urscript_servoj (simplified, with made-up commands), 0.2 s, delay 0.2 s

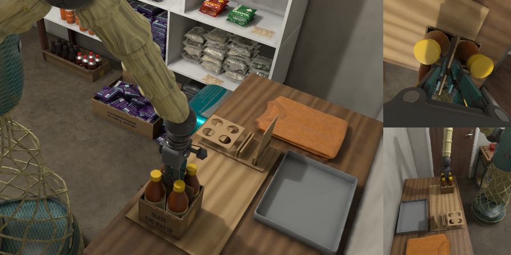R joints 139 36 -3 116 -58 -29 71, 605 -442 186, -1 0 -100, -69 -72 1, 15. Torso joints 807. Camera 377 -1167 1051, 26 71 -66, 96 -27 9
servoj([2.4284, 0.6274, -0.0501, 2.0257, -1.0073, -0.5131, 1.2315])
rq_move(221)
set_torso([0.807])

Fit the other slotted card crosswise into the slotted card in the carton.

servoj([2.5335, 0.6460, -0.0456, 2.0416, -0.9677, -0.6088, 1.1795])
rq_move(232)
